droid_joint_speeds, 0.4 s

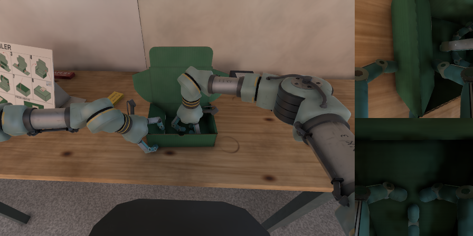R joints 88 11 -101 74 -118 94 63, 557 -27 -3, 1 0 -100, -88 47 -1, 22, tips 0 -20 127, 16 8 127, -16 9 127. L joints 82 47 -96 122 -138 60 12, 501 105 34, 40 -44 -80, 44 -68 59, 63, tips 0 41 146, 32 -18 143, -36 -19 145. Torso joints 283. Base. Head 2 45. Camera 104 4 521, 71 2 -70, 3 -100 0

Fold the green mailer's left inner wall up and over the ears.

[0.00, 0.00, 0.00, 0.00, 0.00, 0.00, 0.00, 0.76, 0.000, 0.000, 0.000, 0.000, 0.000, 0.000, 0.000, 0.000, 0.000, 0.01, -0.07, -0.07, 0.11, -0.34, 0.30, 0.22, 0.63, 0.000, -0.009, -0.002, -0.005, 0.006, -0.007, 0.004, 0.003, 0.001, 0.000, 0.000, 0.000, 0.000, 0.00, 0.00]
